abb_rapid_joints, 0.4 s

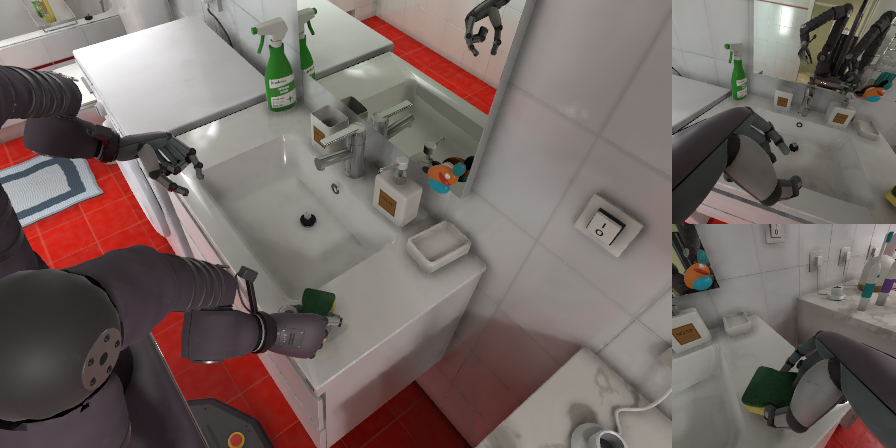R joints -63 26 -23 139 77 -43 14, 456 -21 153, 50 41 -76, 64 -77 0, 29, tips 15 10 140, 15 73 141, 7 35 74, -9 33 65, -22 33 58. L joints -80 34 -138 134 79 64 -56, 387 315 272, 35 -61 -71, -87 -50 0, 19, tips 15 -17 139, 15 -66 141, 7 -35 79, -9 -32 70, -23 -32 63. Torso joints 454. Camera 242 -373 919, 38 51 -77, 81 -59 1
T_ROB_R: MoveAbsJ [-62.9,25.9,-23.4,138.7,77.4,-43.3,14.2], vmax, fine, tool0;
T_ROB_R: g_MoveTo 29.4;
T_ROB_R: Set_thumb [14.6,9.8,139.6];
T_ROB_R: Set_index [14.5,73.1,140.9];
T_ROB_R: Set_middle [7.0,35.2,73.8];
T_ROB_R: Set_ring [-8.9,33.1,64.6];
T_ROB_R: Set_little [-22.1,32.9,58.1];
T_ROB_L: MoveAbsJ [-80.2,34.2,-138.4,134.1,79.3,63.6,-56.3], vmax, fine, tool0;
T_ROB_L: g_MoveTo 18.7;
T_ROB_L: Set_thumb [14.8,-17.2,139.4];
T_ROB_L: Set_index [15.3,-66.5,140.6];
T_ROB_L: Set_middle [6.9,-35.4,79.4];
T_ROB_L: Set_ring [-8.7,-32.2,69.6];
T_ROB_L: Set_little [-22.6,-31.7,62.7];
Set_torso [453.9];

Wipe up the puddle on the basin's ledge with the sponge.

T_ROB_R: MoveAbsJ [-64.1,25.6,-23.0,139.9,78.0,-43.8,14.9], vmax, fine, tool0;
T_ROB_R: g_MoveTo 15.5;
T_ROB_R: Set_thumb [15.5,11.5,139.7];
T_ROB_R: Set_index [15.5,71.2,141.0];
T_ROB_R: Set_middle [6.9,35.5,77.9];
T_ROB_R: Set_ring [-8.9,33.1,67.6];
T_ROB_R: Set_little [-22.1,32.0,61.2];
T_ROB_L: g_MoveTo 18.5;
T_ROB_L: Set_thumb [14.3,-17.0,139.4];
T_ROB_L: Set_middle [7.0,-35.4,79.5];
T_ROB_L: Set_ring [-8.7,-32.3,69.1];
T_ROB_L: Set_little [-22.5,-31.8,62.3];
